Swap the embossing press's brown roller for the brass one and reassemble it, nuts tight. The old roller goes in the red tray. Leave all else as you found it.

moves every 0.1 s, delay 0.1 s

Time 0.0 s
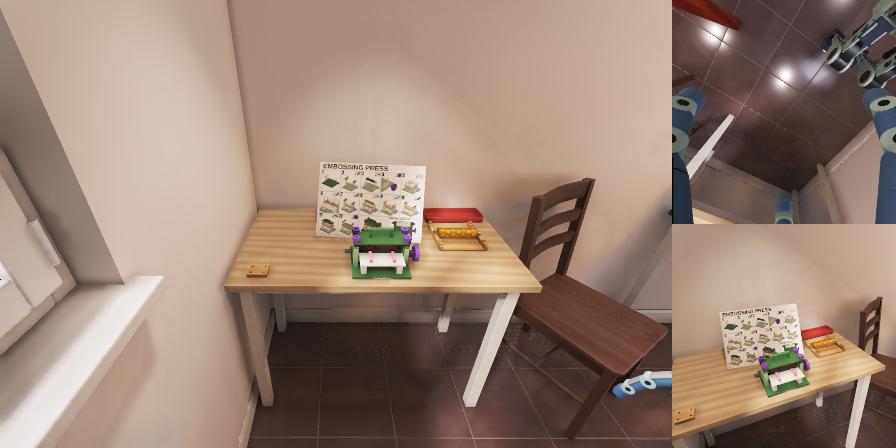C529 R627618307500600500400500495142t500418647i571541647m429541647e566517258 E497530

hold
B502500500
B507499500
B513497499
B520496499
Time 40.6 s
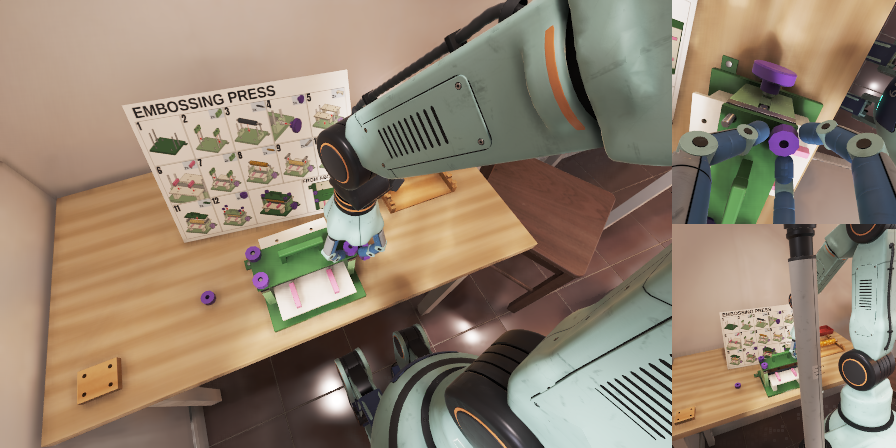C559 R508626315500600500508500400031t500476646i519513646m480512646e546503265 E478560

R500499500500559500500t500498500
R500500500500558500500i503500501m498501501
R500500500500558500500
R499501501499559500500m496500501
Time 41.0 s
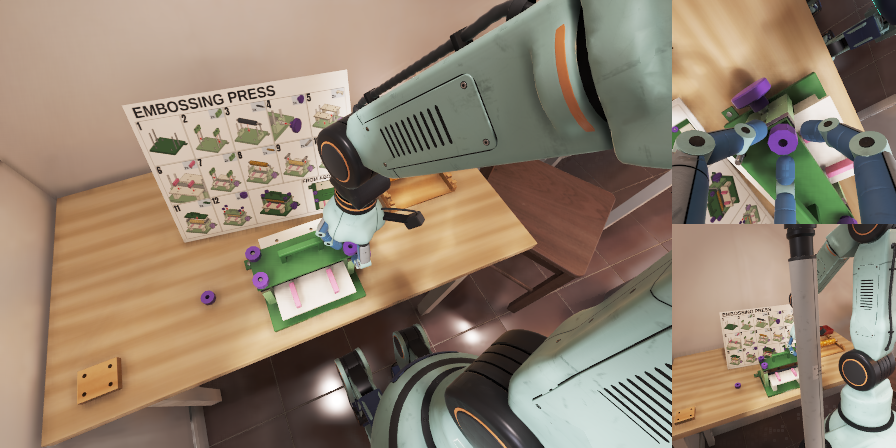C559 R508626315500600501428500431035t500474646i522513646m479513646e546503264 E478560

R500501501499559500500t500499500
R500501500500559500500
R500503499500558500500t500505500i495497500m505497500
R500504500500559500500t500510500m509495500
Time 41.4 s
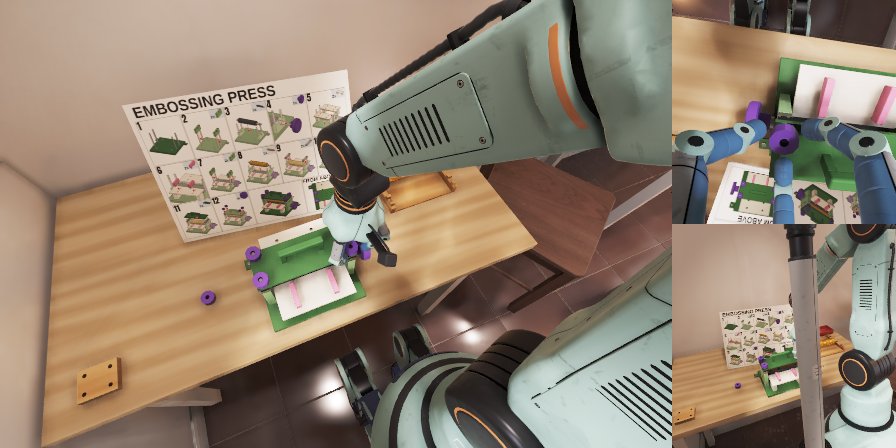C559 R508626315500600500401500513037t500474646i523513647m477513647e546503265 E478560

R500503500500554500500i495497500m504498500
R500501500500534500500t500504500i495497500m505498500
R500500500500512500500i497498498m503498498
Rt500506497i492495495m510493495
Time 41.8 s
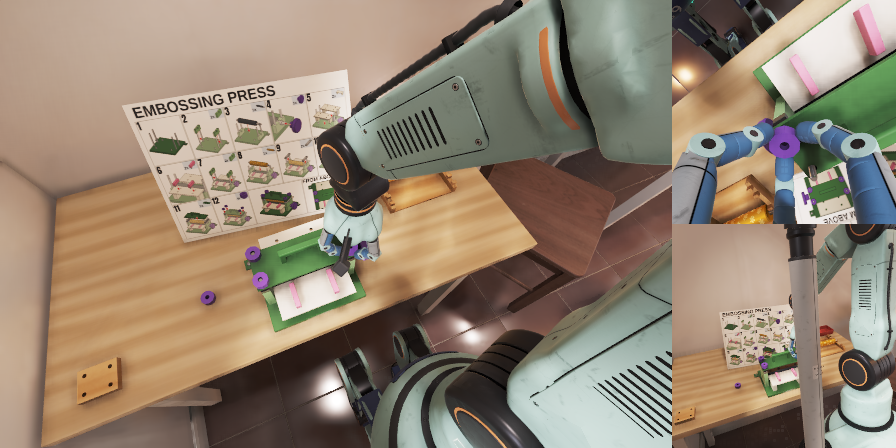C559 R508627315500600500428500569024t500481647i518510647m483511647e545503266 E478560

Rt500509495i488494493m513491493
Ri489494495m512492494
Rt500509496i489495495m511492494
R500500500500495500500
R500500500500475500500
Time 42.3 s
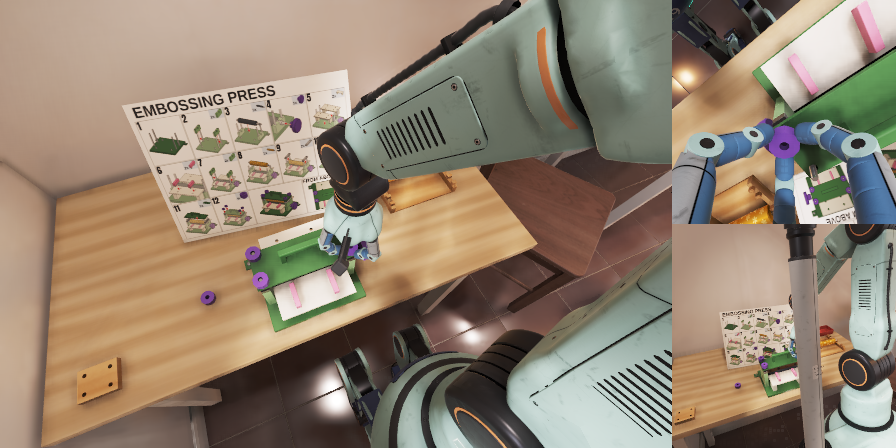C559 R508627315500600500428500569022t500482646i517509646m484510646e545503266 E478560

R500499500500454500500
R500499500500444500500i490493495m512492494
R500499500500441500500t500511496i488491494m514492493
R500499500500442500500t500512495i487490493m516491492
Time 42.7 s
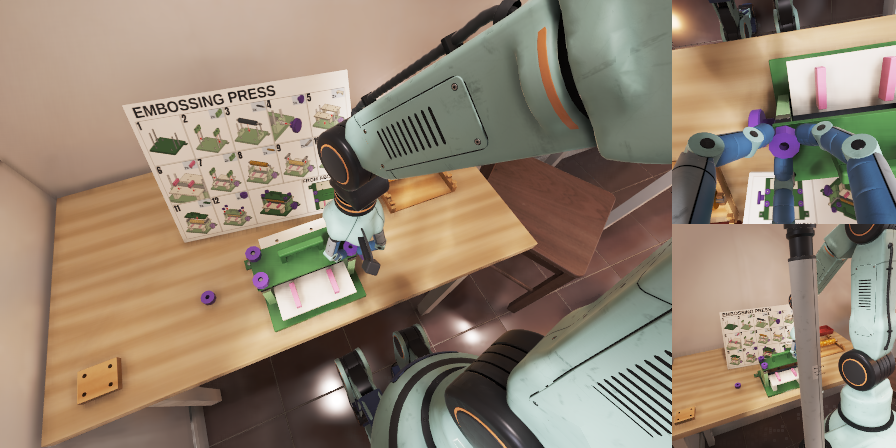C559 R508627315500600500402500518022t500482646i516510646m483509646e545503266 E478560

R500499500500441500500t500513494i486490492m516490491
R500500500500441500500
R500500500500442500500
R500499500500442500500
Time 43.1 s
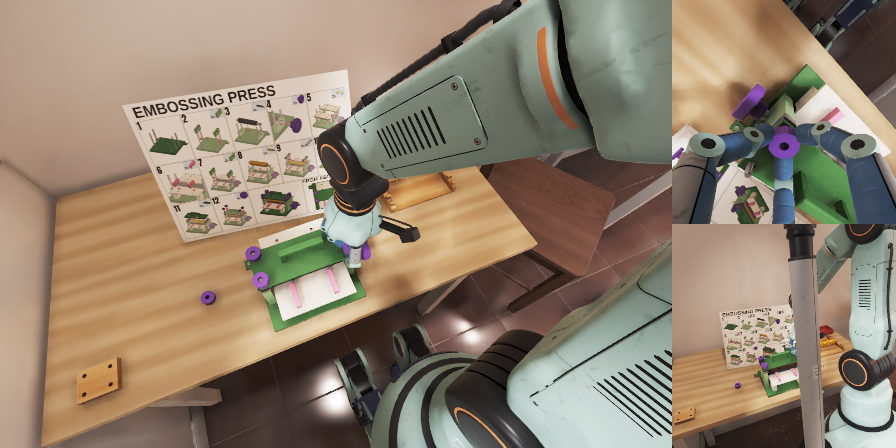C559 R508627315500600500424500434021t500482646i516510646m483509646e545503266 E478560

R500499500500441500500
R500500500500440500500t500511495i488490493m515492492
R500499500500444500500t500509496i491492495m512493494
R500499500500465500500t500503499i497497499m504497499
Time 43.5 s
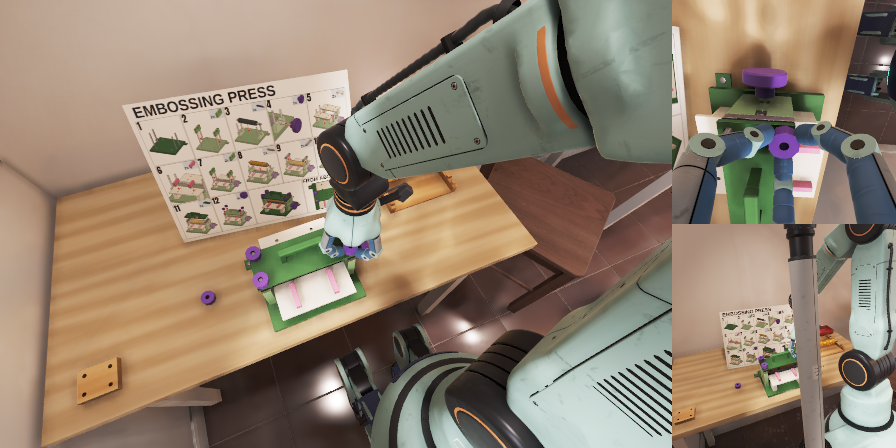C559 R508627315500600500503500400021t500482646i516510646m483509646e545503266 E478560

R500499500500487500500t500499500i501501500m499500500
R500499500500498500500t500497500i502502500m497501500
R500499500500506500500t500495499i504502499m496502499
R500497500500526500500t500493500i506503500m495503500
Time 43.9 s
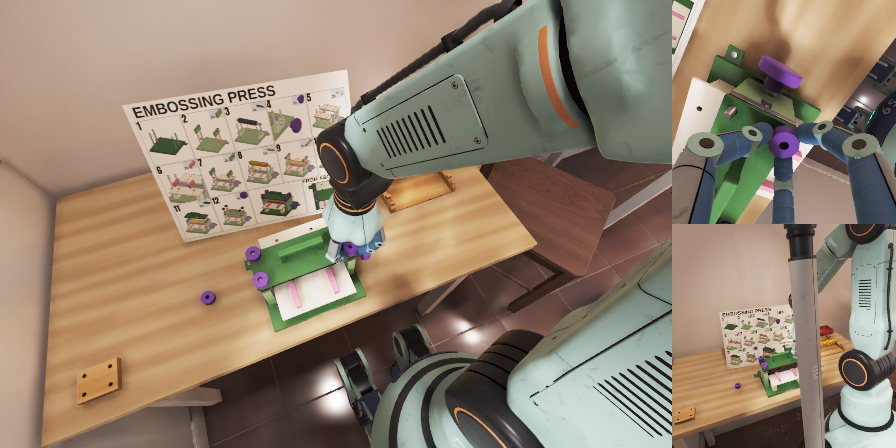C559 R508627315500600500534500406026t500480647i518511647m481510647e545503266 E478560

R501496500500547500500t500495500i504502500
R500497500500556500500m498502500
R500499500500557500500i501500500
R500500500500558500500
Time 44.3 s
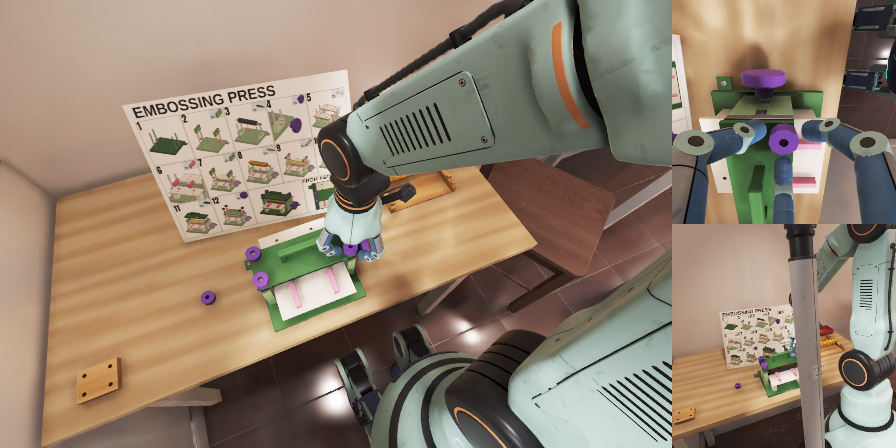C559 R508626315500600500475500403037t500473646i522514646m477513647e546503265 E478560

R500500500500558500500
R499500501500558500500
R499501501499558500500
R500500500499559500500
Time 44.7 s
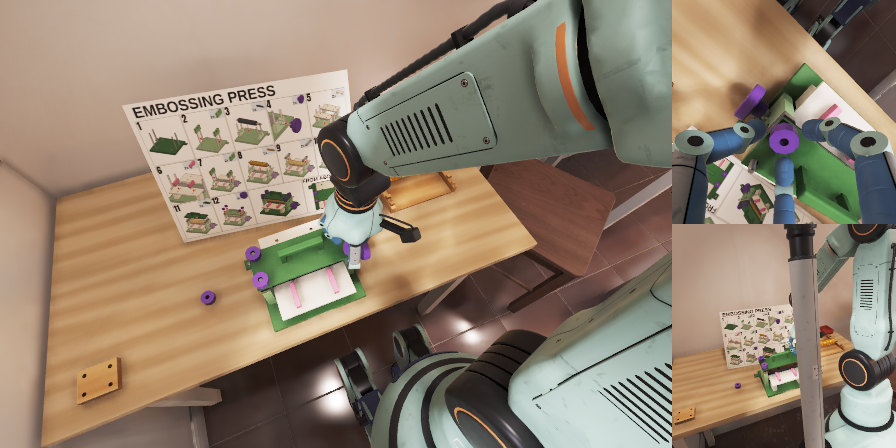C559 R508625315500600500410500456037t500473646i523514646m478513646e546503264 E478560

R500500500500557500500
R500500500500557500500
R500500500500558500500
R500500500500558500500
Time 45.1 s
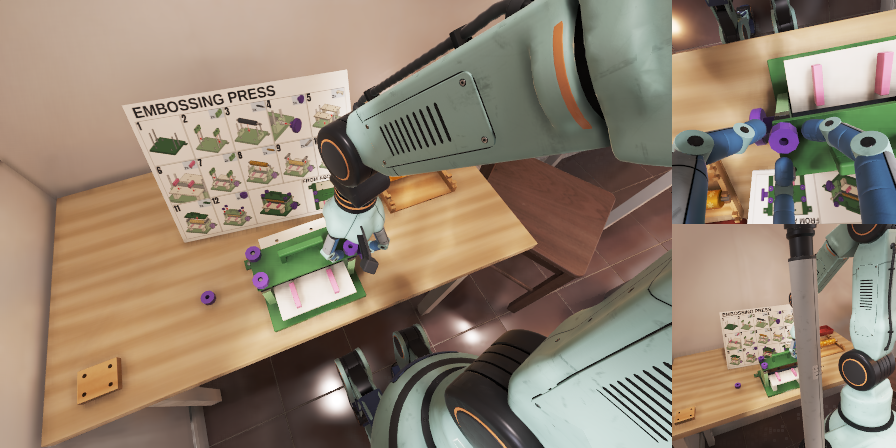C559 R508626315500600500409500542037t500473646i523514646m477513646e546503265 E478560

R500500500500558500500
R500500500499558500500
R500500501500558500500i500504501
R500501501500558500500
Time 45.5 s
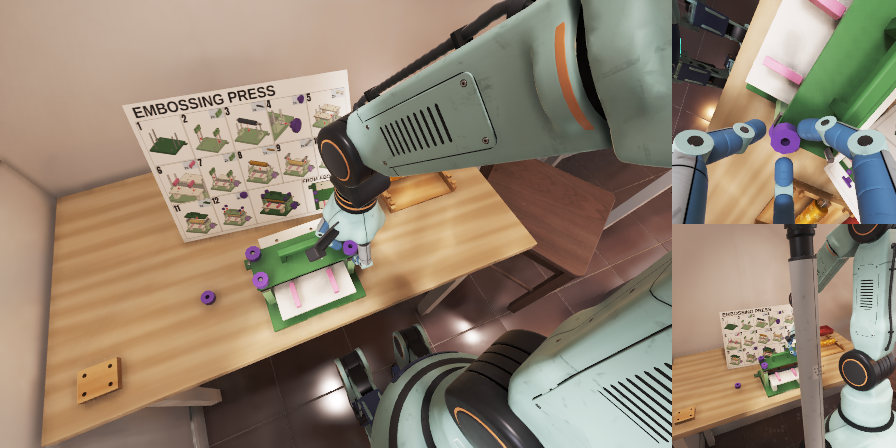C559 R508625315500600500475500597036t500473646i522511646m477513646e546503265 E478560

R500500500500558500500
R500500499500558500500
R500500500500557500500
R500500500500557500500
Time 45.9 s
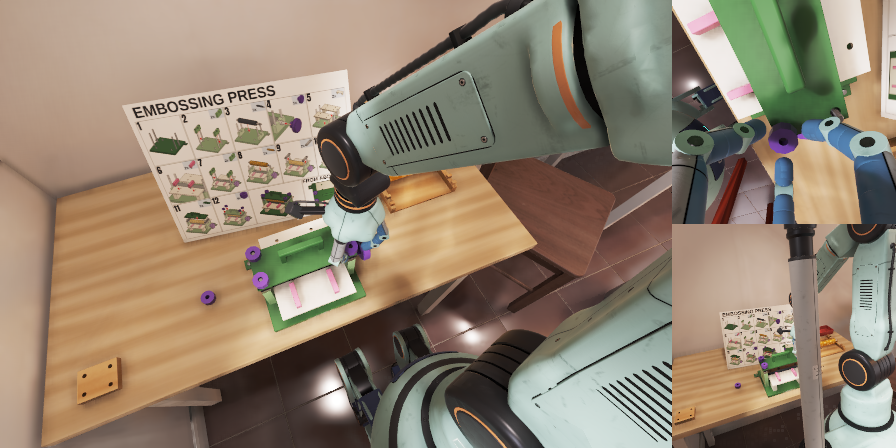C559 R508626315500600500559500581037t500473646i523514647m477513646e546503265 E478560

R500500500500558500500
R500501500500558500500
R500503500500558500500t500505500i495497500m504497500
R500504500500558500500t500502500i498499499m501499500
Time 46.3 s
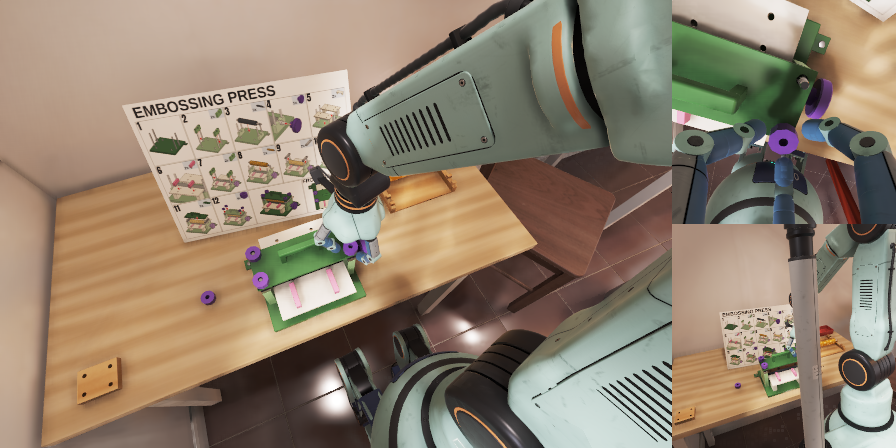C559 R508626315500600500600500506037t500473646i523514647m477513646e546503265 E478560

R500503500500554500500t500505499i493495497m507496498
R500501500500533500500t500504500i496497500m504498500
R500500500500511500500i498498501
Rt500503501i498499501m498501501
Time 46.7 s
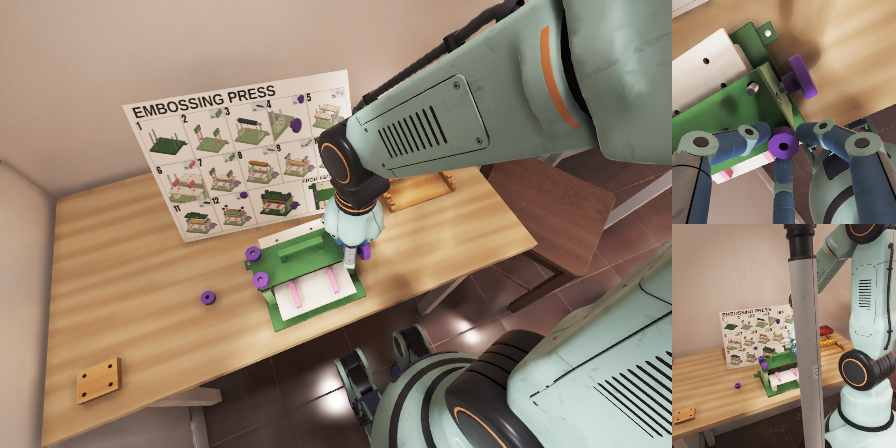C559 R508627315500600500579500439026t500479646i517510645m482510646e546503266 E478560

Rt500502499i497499498m503498498
Rt500505497i492496496m509495496
Rt500506497i492495496
R500500500500496500500t500507497i490494495m510494496
R500500500500476500500
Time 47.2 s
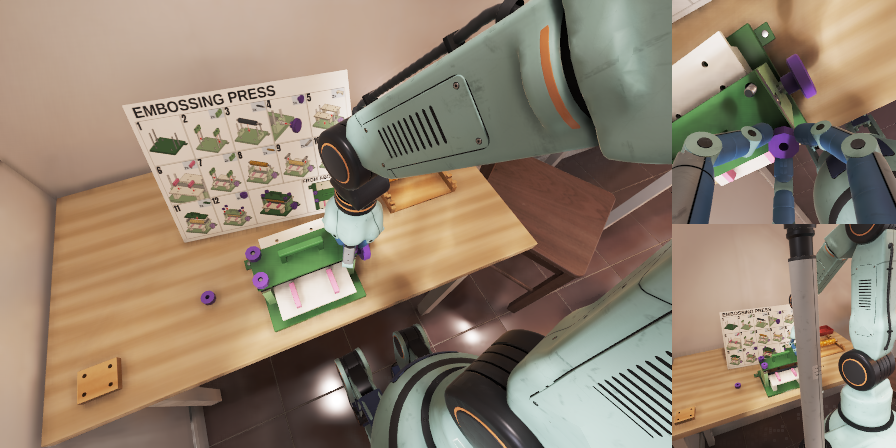C559 R508627315500600500578500437023t500480646i516509646m483510646e546503266 E478560

R500500500500454500500m510496496
R500500500501444500500t500508497i490494495m511496495
R500500500501442500500t500509496i489493494m512495494
R500500500500442500500t500510495i487492492m514494493
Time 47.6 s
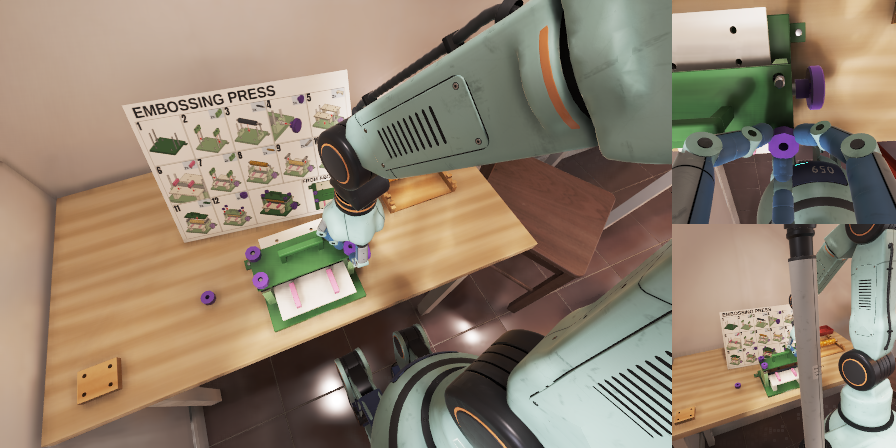C559 R508627315500600500600500490022t500481646i516509646m483509646e546503265 E478560

R500500500500442500500t500511495i486491492m514494493
R500499500500442500500
R500499500500442500500
R500500500500442500500
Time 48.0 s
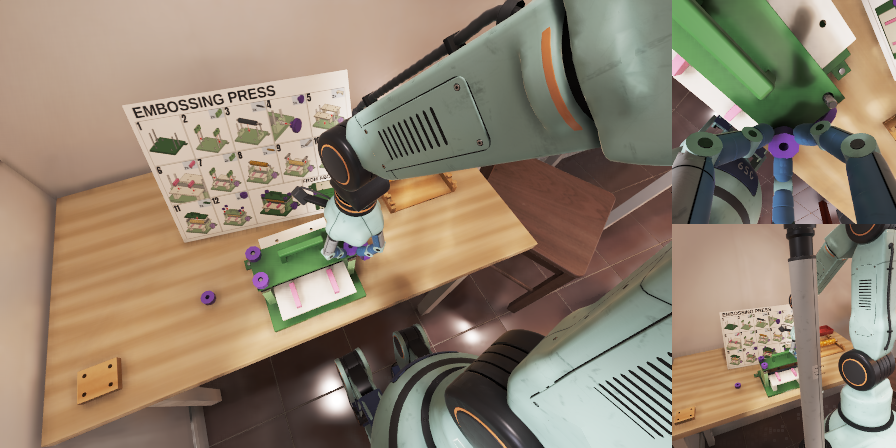C559 R508627315500600500571500571021t500481645i516509645m483509645e546503265 E478560

R500499500500442500500
R500499500500442500500
R500500500500442500500
R500499500500442500500
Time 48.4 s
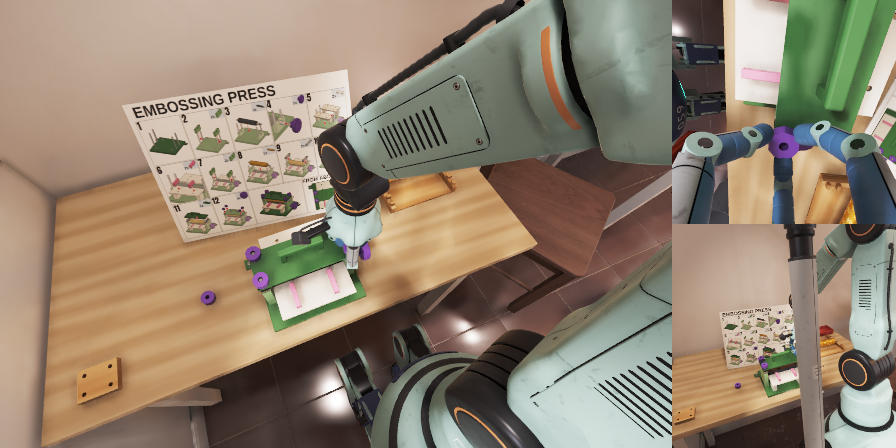C559 R508627315500600500491500600021t500481645i516509645m483509645e546503265 E478560

R500499500500443500500
R500500500500443500500i487490492m515495493
R500499500500442500500
R500499500500441500500
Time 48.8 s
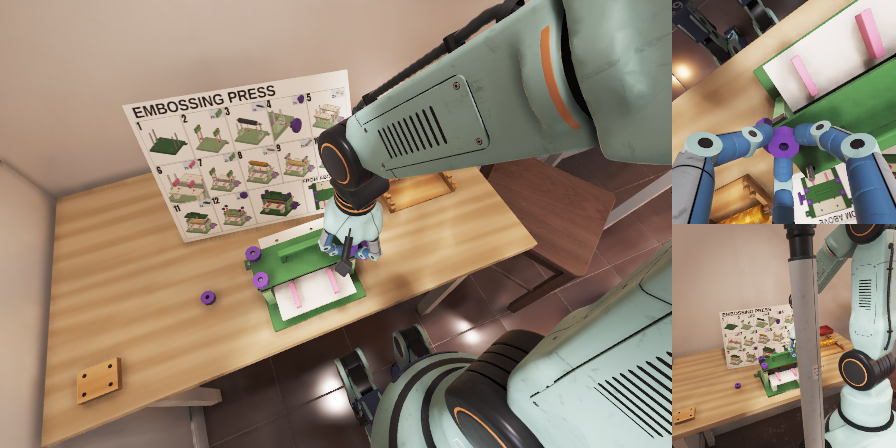C559 R508627315500600500418500557021t500481645i516509645m483509645e546503266 E478560

R500500500500442500500
R500499500500442500500
R500499500500442500500
R500500500500442500500
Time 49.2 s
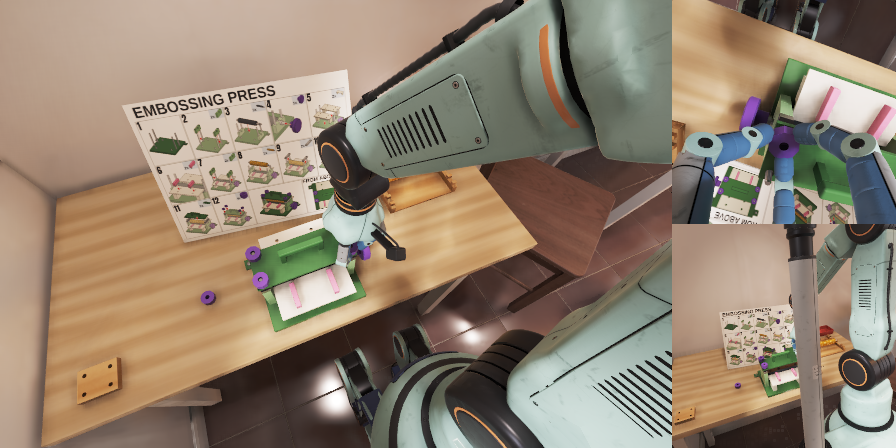C559 R508627315500600500404500472022t500481645i516508645m484509645e546503266 E478560

R500499500501442500500
R500499500501442500500i486491492m513495494
R500500500500442500500
R500499500500443500500
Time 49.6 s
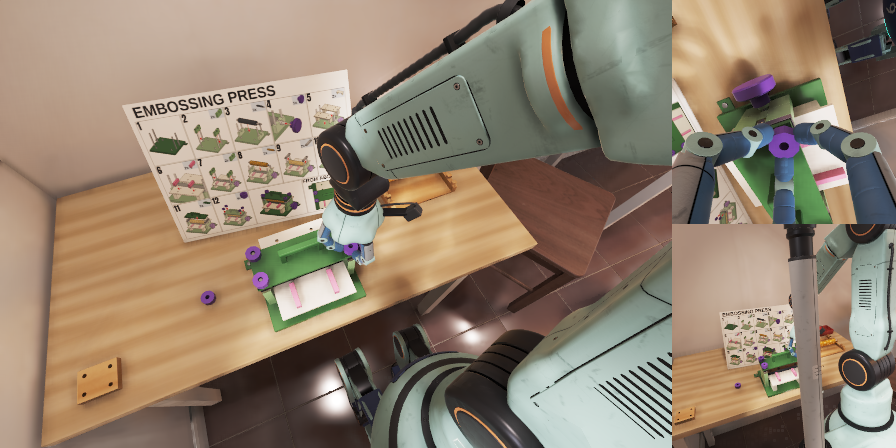C559 R508627315500600500461500408022t500481645i516508645m484510645e546503265 E478560

R500499500500445500500t500508497i489493494m510496496
R500499500500465500500t500503499i496497498m504499499
R500499500500487500500t500499500i501500500m499500500
R500499500t500497500i503501500m497502500
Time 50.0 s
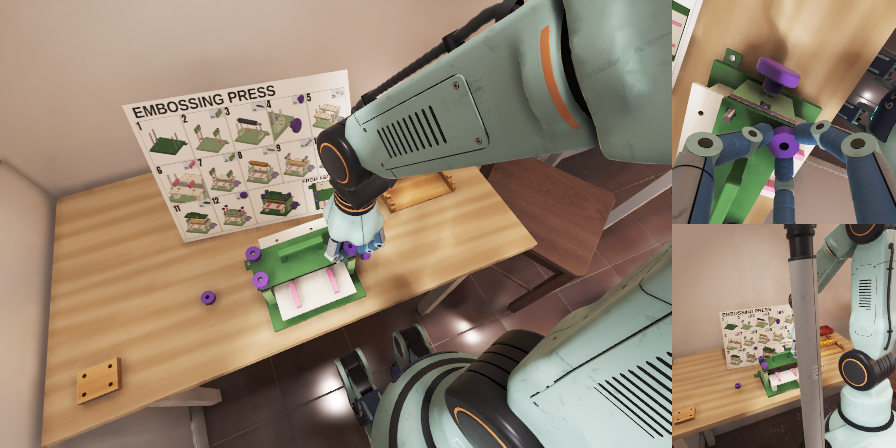C559 R508627315500600500532500405022t500481646i517509646m483510646e546503266 E478560

R500498500500505500500t500496500i503502500m497502500
R500497500500526500500
R500496500500547500500t500498500i503502500m498501500
R500497500500557500500t500498500m498501500
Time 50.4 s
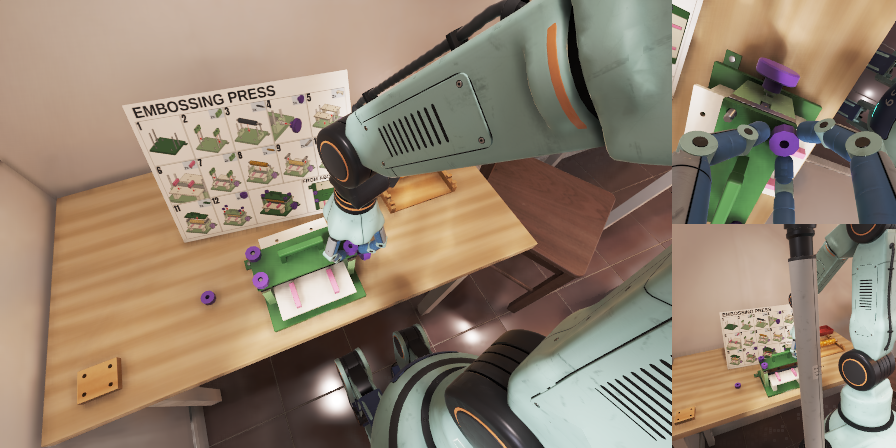C559 R508626315500600500518500402030t500477646i520511646m480512646e546503265 E478560

R500499500500558500500i502502500m498501500
R500501500500558500500t500498501i502501501
R500501500500559500500i501501501
R500500500499558500500m497501501
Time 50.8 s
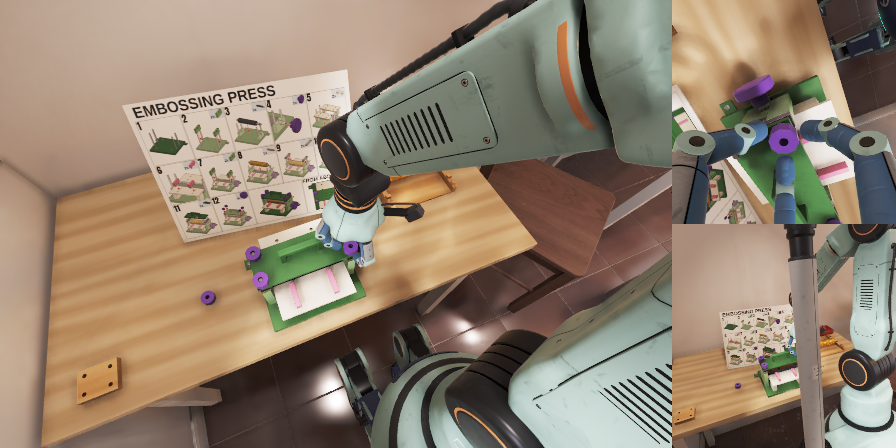C559 R508625315500600500437500423034t500475646i522513646m480513646e546503264 E478560

R500500500499558500500
R500500500500558500500
R500500500500558500500
R500500500500558500500
